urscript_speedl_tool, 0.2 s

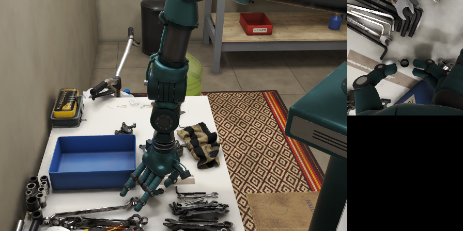R -23 810 843, -5 100 -4, -77 -7 -63, 29, tips 0 -25 129, 35 102 129, 12 22 131, -12 22 131, -35 102 129. Camera 824, 1 55 83, 100 -2 0

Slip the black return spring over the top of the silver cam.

speedl(in_tool([0.000, 0.001, 0.038, 0.01, 0.02, 0.00]), a=5)
rq_move(196)
set_thumb([0.000, 0.000, 0.000])
set_index([0.000, 0.000, 0.000])
set_middle([0.000, 0.000, 0.000])
set_ring([0.000, 0.000, 0.000])
set_little([0.000, 0.000, 0.000])
